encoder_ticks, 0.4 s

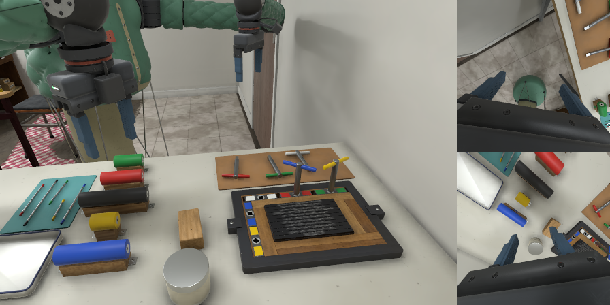R joints 93 69 -84 106 -86 98 -142, 725 -465 216, -2 0 -100, 2 100 0, 64. L joints 81 39 -74 116 -92 102 -104, 671 88 186, 0 0 -100, 0 -100 0, 110. Torso joints 616. Camera 1120 -696 432, -49 71 -52, 83 55 -4
3103,2829,1088,3249,1064,3162,435,64,2973,2492,1208,3372,1003,3213,866,110,616

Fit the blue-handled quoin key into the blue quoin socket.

3085,2748,1076,3160,1112,3201,555,34,2973,2492,1207,3371,1003,3213,865,110,616
